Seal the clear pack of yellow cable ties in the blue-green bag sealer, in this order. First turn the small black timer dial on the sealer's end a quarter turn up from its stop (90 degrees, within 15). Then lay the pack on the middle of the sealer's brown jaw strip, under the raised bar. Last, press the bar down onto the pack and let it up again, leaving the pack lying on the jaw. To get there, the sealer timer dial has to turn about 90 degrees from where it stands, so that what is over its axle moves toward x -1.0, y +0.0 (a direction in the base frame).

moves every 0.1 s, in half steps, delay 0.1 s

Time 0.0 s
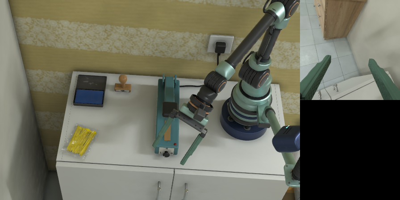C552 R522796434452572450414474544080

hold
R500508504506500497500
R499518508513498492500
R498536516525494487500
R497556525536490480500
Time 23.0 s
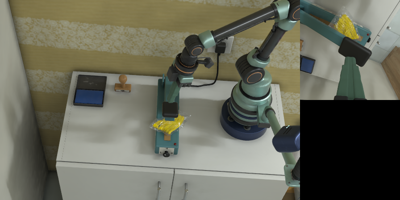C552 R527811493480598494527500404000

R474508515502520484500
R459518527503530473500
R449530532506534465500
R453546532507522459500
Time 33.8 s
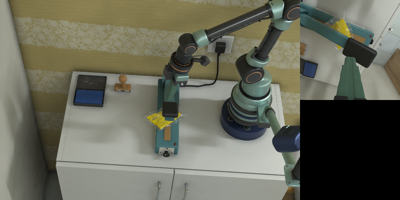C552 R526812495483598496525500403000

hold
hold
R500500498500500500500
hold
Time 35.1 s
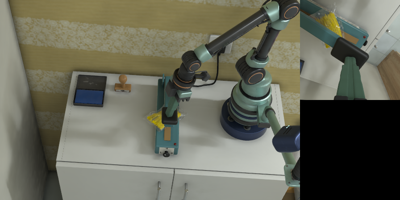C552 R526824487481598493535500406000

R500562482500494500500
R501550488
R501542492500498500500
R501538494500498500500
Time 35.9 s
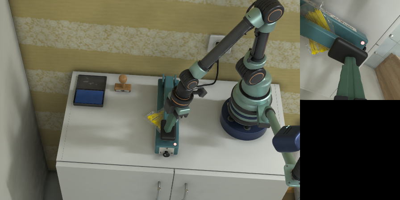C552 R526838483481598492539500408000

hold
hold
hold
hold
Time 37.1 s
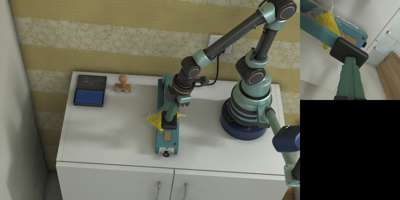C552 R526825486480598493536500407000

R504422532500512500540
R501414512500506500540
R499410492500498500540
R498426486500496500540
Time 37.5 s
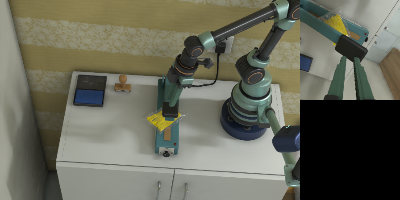C552 R527808490480598494531500405030

R501452488500496500536
R499476494
R500492498
hold
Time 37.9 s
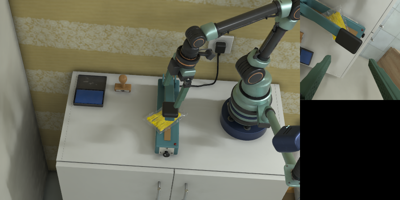C552 R527799489480598493533500406080

hold
hold
hold
hold
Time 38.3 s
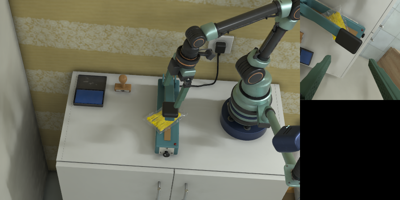C552 R527799489480598493533500406080

hold
hold
hold
hold
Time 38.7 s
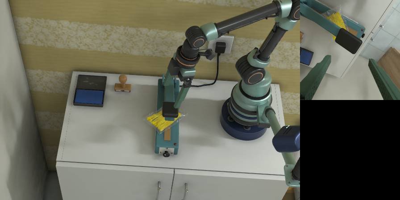C552 R527799489480598493533500406080

done
